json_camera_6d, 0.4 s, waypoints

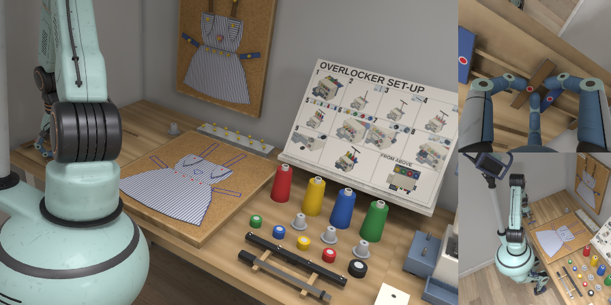R -516 9 1257, -9 87 48, -84 -32 43, 26, tips 0 -22 133, 22 13 133, -13 8 133. Base. Camera 668, 9 -87 -49
{"arm": {"position": [-0.516, 0.009, 1.257], "rotation": [-0.530, 0.370, -0.763, -0.843, -0.324, 0.428], "gripper": 0.026, "thumb": [0.000, -0.022, 0.133], "index": [0.022, 0.013, 0.133], "middle": [-0.013, 0.008, 0.133]}, "base": [0.000, 0.000, 0.000]}

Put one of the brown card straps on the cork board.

{"arm": {"position": [-0.512, 0.000, 1.252], "rotation": [-0.530, 0.370, -0.763, -0.843, -0.324, 0.429], "gripper": 0.018, "thumb": [0.000, -0.017, 0.131], "index": [0.017, 0.010, 0.130], "middle": [-0.012, 0.006, 0.131]}, "base": [-0.001, 0.000, 0.000]}
